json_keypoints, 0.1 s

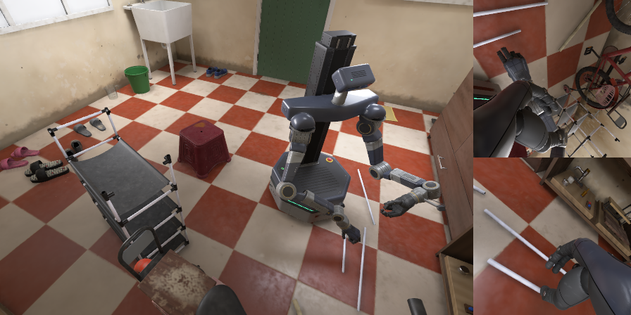R 454 22 142, 2 2 -100, 59 81 2, 29, tips 15 25 124, 23 69 125, 6 69 126, -10 40 66, -21 39 60. L 497 75 480, -14 -96 25, -18 27 95, 32, tips 15 -23 125, 23 -71 125, 7 -70 125, -10 -40 66, -21 -39 60. Base. Camera 959 -793 1392, -72 19 -67, 25 97 1
{"right": {"points": [452.4, 19.4, 262.0, 439.9, 2.1, 141.5, 468.5, 41.2, 142.6], "thumb": [14.7, 25.3, 124.2], "index": [23.4, 68.7, 125.4], "middle": [6.1, 68.8, 125.6], "ring": [-10.0, 40.4, 65.9], "little": [-21.3, 39.0, 59.6]}, "left": {"points": [513.1, 190.3, 450.4, 491.8, 82.2, 504.5, 501.4, 68.1, 455.1], "thumb": [15.3, -23.2, 124.6], "index": [23.3, -70.6, 125.4], "middle": [6.7, -70.3, 125.0], "ring": [-10.0, -39.8, 66.0], "little": [-21.3, -38.7, 59.5]}, "base": [0.0, 0.0, 0.000]}

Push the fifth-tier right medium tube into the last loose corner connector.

{"right": {"points": [449.9, 39.1, 228.0, 438.2, 22.1, 107.3, 466.8, 61.0, 108.8], "thumb": [14.7, 25.1, 124.5], "index": [23.4, 68.8, 125.5], "middle": [6.0, 68.1, 125.9], "ring": [-10.1, 40.0, 66.0], "little": [-21.1, 39.0, 59.7]}, "left": {"points": [502.4, 193.5, 436.5, 493.4, 86.9, 496.9, 499.5, 71.2, 447.5], "thumb": [15.2, -23.2, 124.6], "index": [23.4, -70.5, 125.4], "middle": [6.7, -70.2, 125.0], "ring": [-10.0, -39.7, 66.0], "little": [-20.5, -38.8, 59.0]}, "base": [0.1, -0.1, 0.000]}
